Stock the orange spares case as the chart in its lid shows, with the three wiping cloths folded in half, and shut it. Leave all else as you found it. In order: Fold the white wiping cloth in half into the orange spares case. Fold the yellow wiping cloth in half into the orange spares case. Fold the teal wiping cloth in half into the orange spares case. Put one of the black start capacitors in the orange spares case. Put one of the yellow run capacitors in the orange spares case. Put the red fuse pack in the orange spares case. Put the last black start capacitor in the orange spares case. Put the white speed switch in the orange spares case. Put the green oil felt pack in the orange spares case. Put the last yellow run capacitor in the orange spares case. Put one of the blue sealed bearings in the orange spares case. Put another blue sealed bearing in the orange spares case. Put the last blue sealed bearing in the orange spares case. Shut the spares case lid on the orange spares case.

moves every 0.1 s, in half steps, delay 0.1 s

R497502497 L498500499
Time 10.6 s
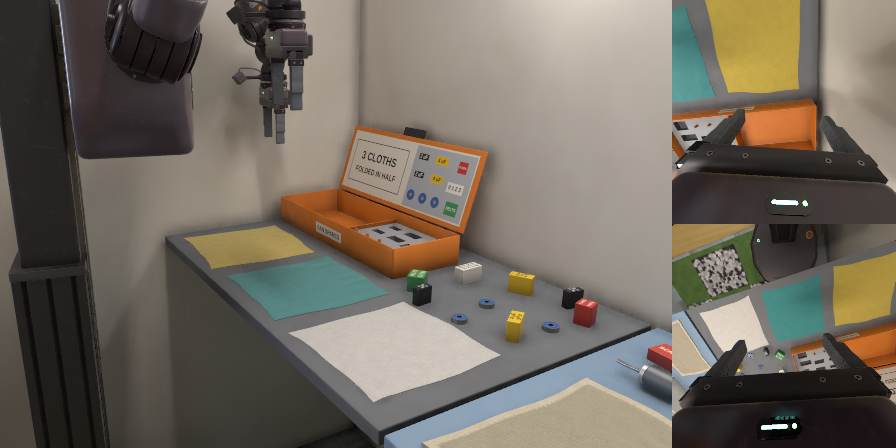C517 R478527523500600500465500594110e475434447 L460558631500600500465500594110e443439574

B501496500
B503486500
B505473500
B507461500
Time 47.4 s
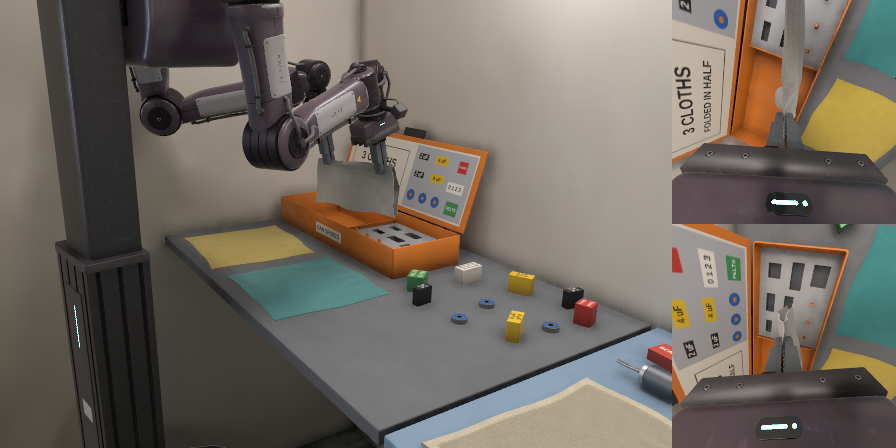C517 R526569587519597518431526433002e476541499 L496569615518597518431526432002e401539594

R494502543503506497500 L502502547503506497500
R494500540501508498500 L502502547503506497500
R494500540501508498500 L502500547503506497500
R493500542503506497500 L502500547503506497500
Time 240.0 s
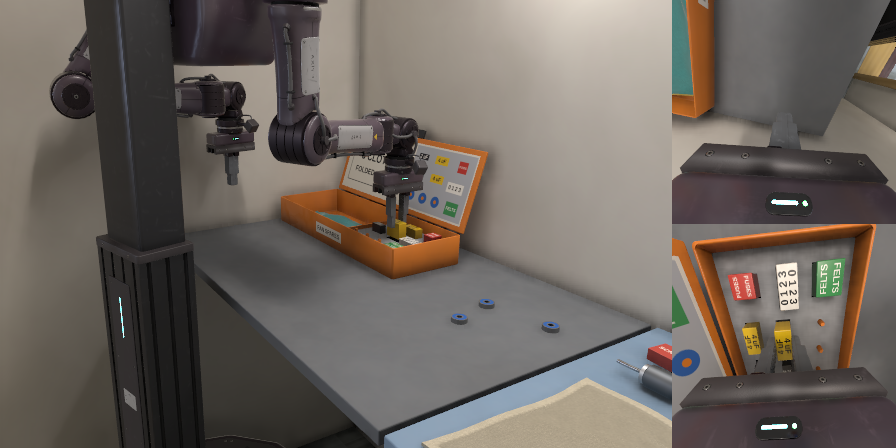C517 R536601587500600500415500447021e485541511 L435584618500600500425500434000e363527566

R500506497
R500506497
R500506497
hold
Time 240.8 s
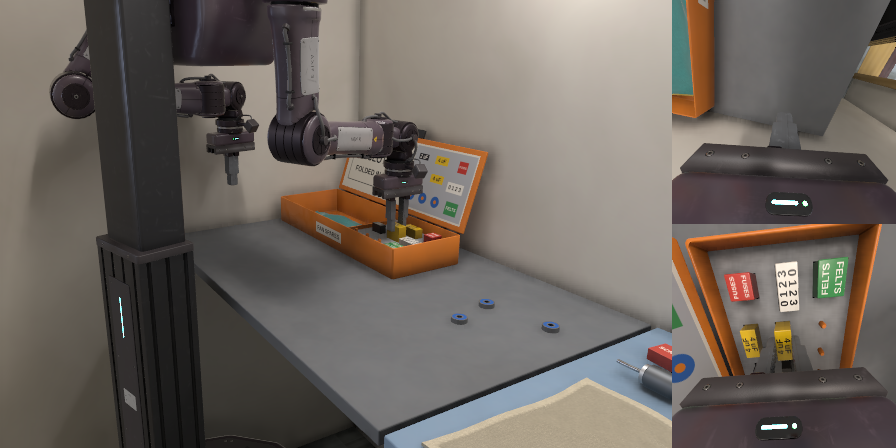C517 R536604587500600500415500447021e485541511 L435584618500600500425500434000e363527566

R501510498501500498500
R500510497
R500510497
R500510497
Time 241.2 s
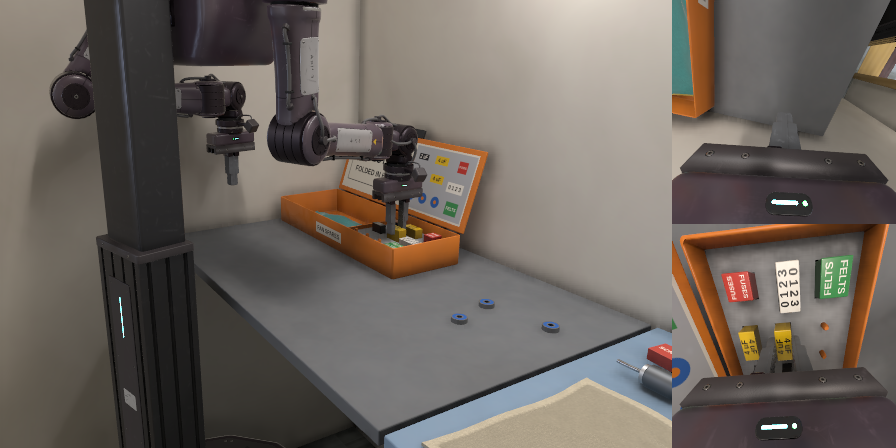C517 R536606587500600500415500447021e484541511 L435584618500600500425500434000e363527566

hold
R500506497
hold
R500506497
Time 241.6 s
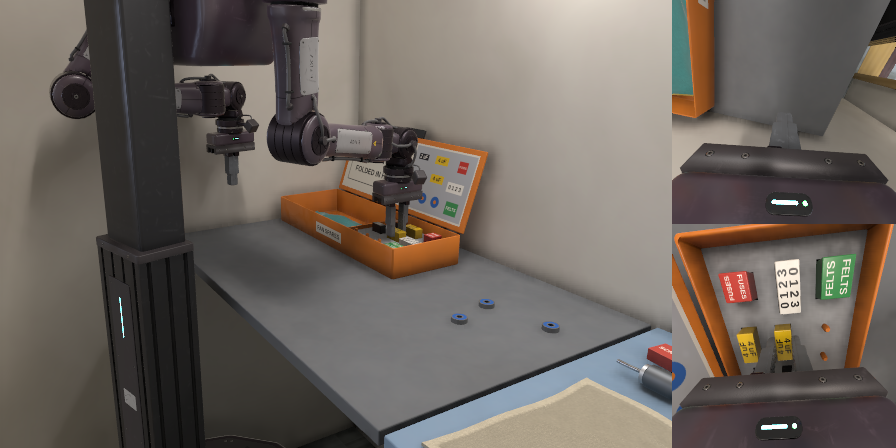C517 R536607587500600500415500447021e484541512 L435584618500600500425500434000e363527566

hold
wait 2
R500504497500500500510
R500504497500500500507
hold
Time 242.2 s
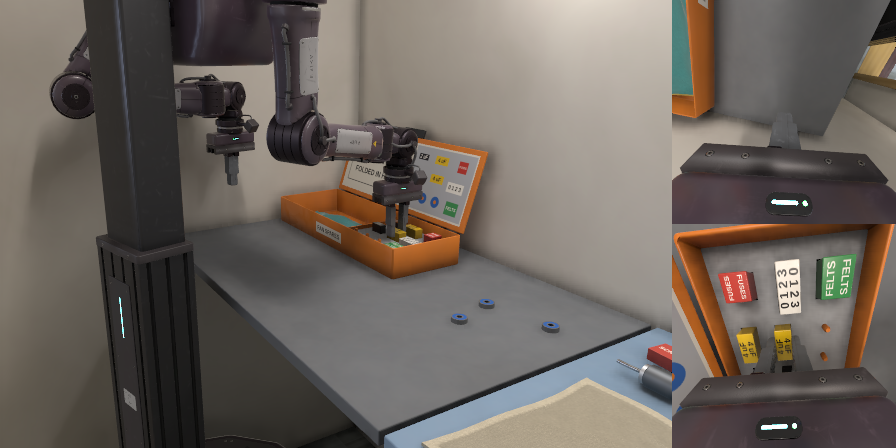C517 R536607587500600500415500447021e484541512 L435584618500600500425500434000e363527566

hold
hold
hold
R500502497
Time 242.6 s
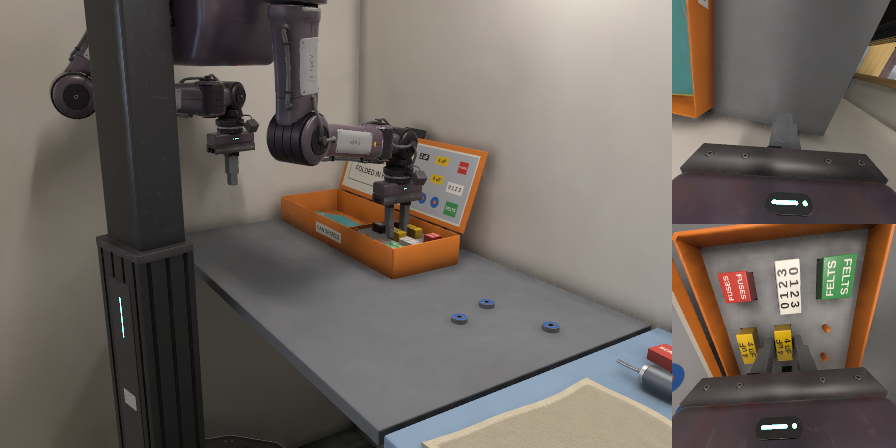C517 R536607587500600500415500447028e484541512 L435584618500600500425500434000e363527566

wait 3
R501498498
R500490497
R500482497
R500480497
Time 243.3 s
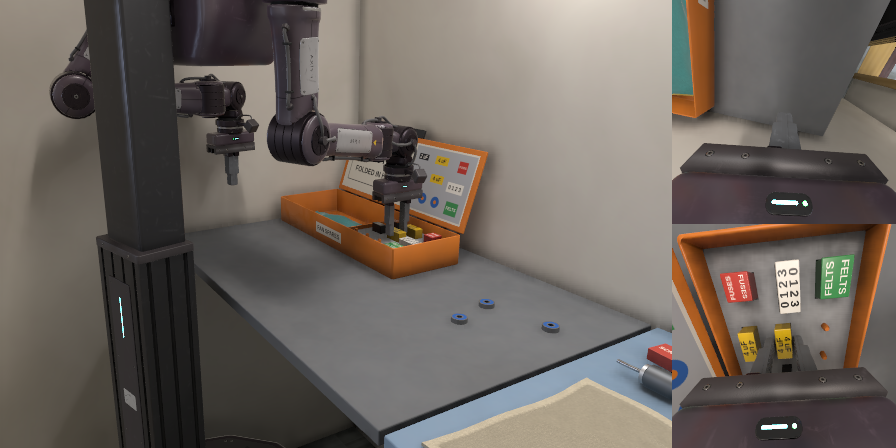C517 R536605587500600500415500447028e484541511 L435584618500600500425500434000e363527566

R500480497
R500480497
R500484497
R501492498
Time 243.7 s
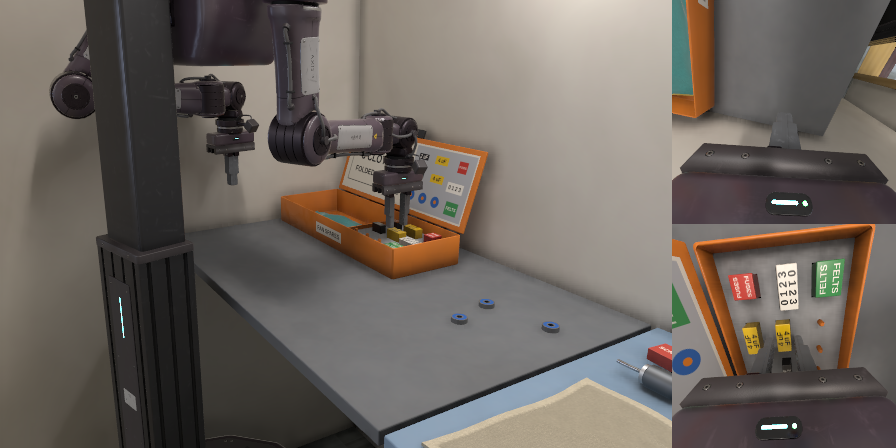C517 R536601586500600500415500447028e485541510 L435584618500600500425500434000e363527566

hold
R500502497
hold
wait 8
Re518498516
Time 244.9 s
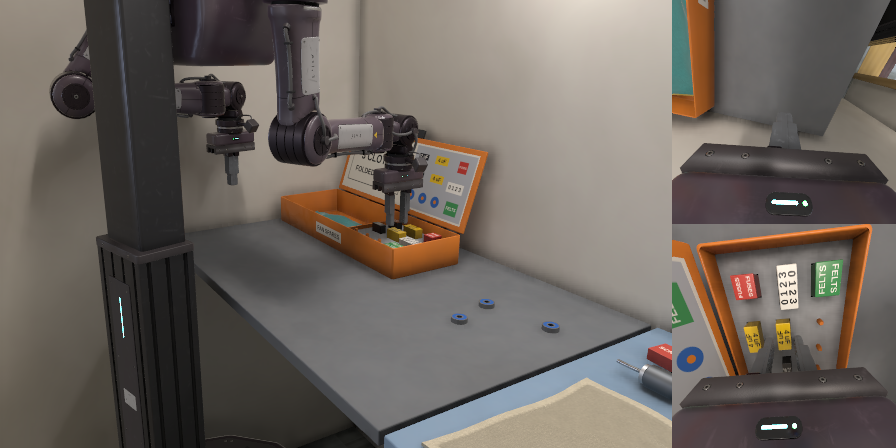C517 R536600587500600500415500447028e485541510 L435584618500600500425500434000e363527566

Re523498520
Re526498522
Re532496528
R502500489500498500518e529494525
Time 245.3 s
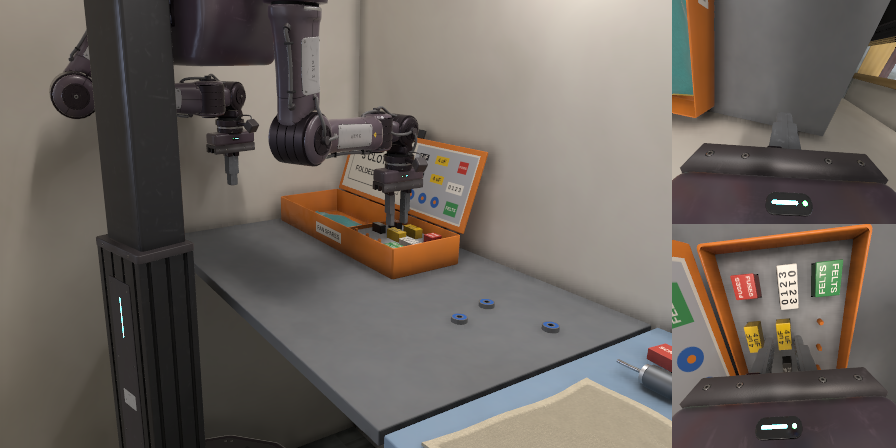C517 R536600587500600500415500447028e485541510 L435584618500600500425500434000e363527566

R506496468e520498520
R510492445502500501500e503502500
R516490427e491502450
R520492414e471500432
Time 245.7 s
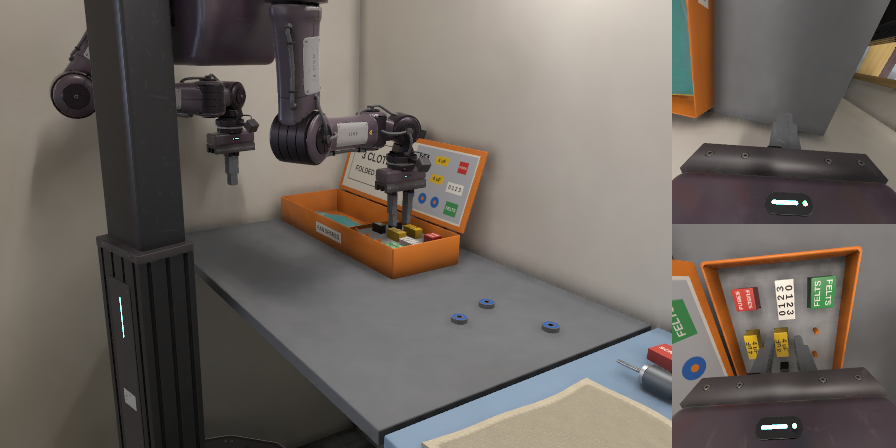C517 R538598579500600501415500447039e483541507 L435584618500600500425500434000e363527566

R521494406e459496453
R522498408e473498543
R521502412
R522502387
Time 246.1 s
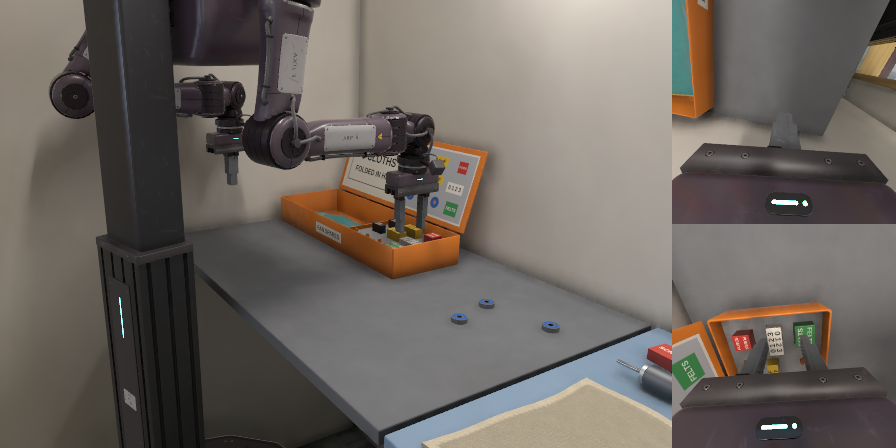C517 R542597564500600501415500447046e476540501 L435584618500600500425500434000e363527566

R520504358
R517506353
R515506383
R519506405
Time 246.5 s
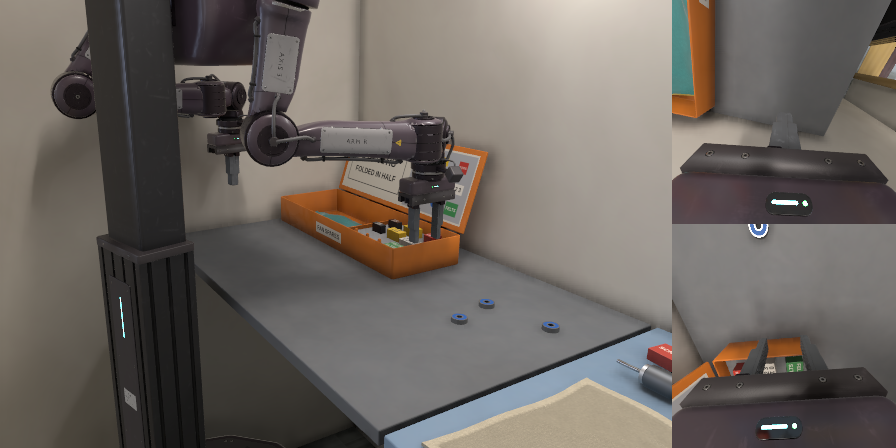C517 R547596542500600501415500448046e471540507 L435584618500600500425500434000e363527566

R522508408e511502533
R524510409
R524512412
R521518415
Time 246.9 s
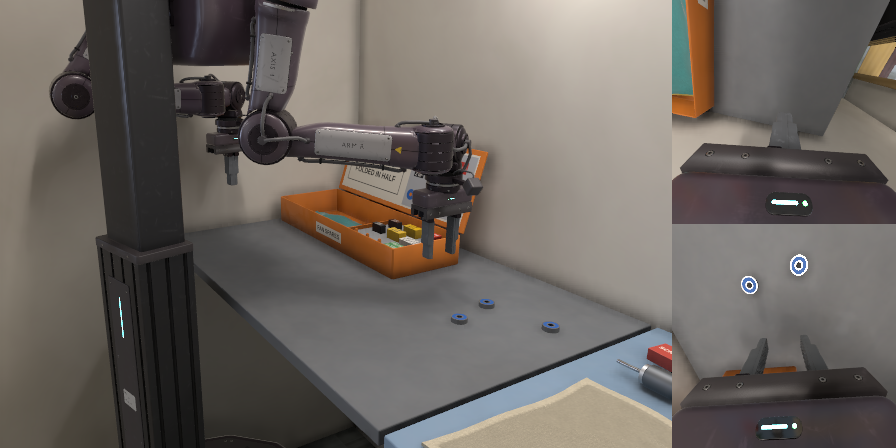C517 R551597522500600501415500447046e472540511 L435584618500600500425500434000e363527566

R519524421
R515534431
R512548444
R510554458
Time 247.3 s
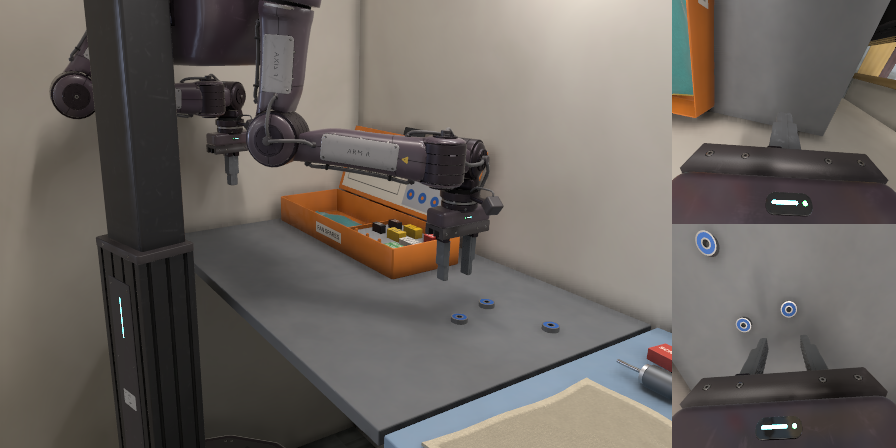C517 R555602505500600501415500447046e476541505 L435584618500600500425500434000e363527566

R507546471
R505530483
R501514493
hold
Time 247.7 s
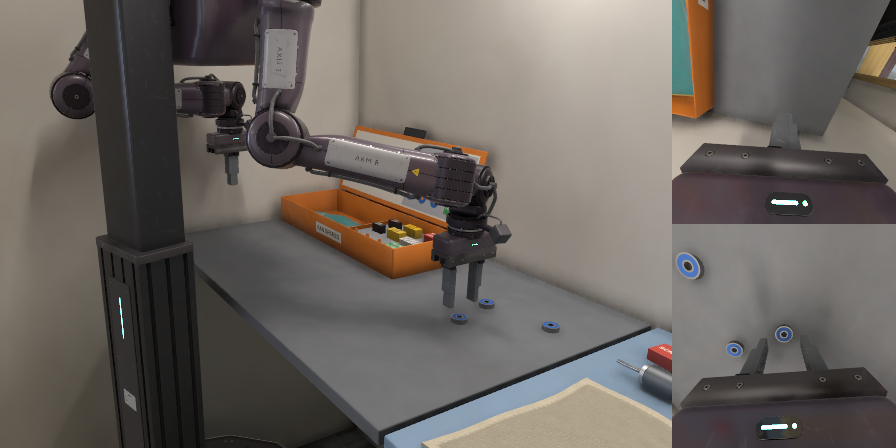C517 R557611498499600500415500447046e477539492 L435584618500600500425500434000e364527566

R500504500
hold
hold
hold
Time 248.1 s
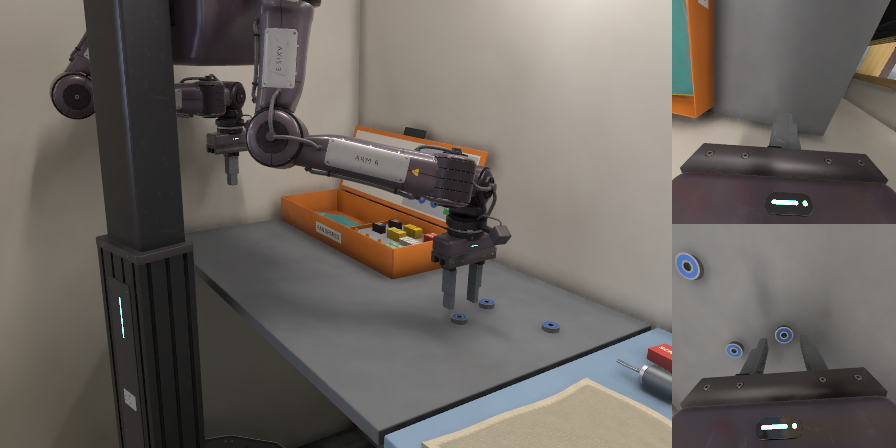C517 R557611498500600500415500447046e477539491 L435584618500600500425500434000e364527566

R501508498
hold
hold
hold
R500514500500502500500
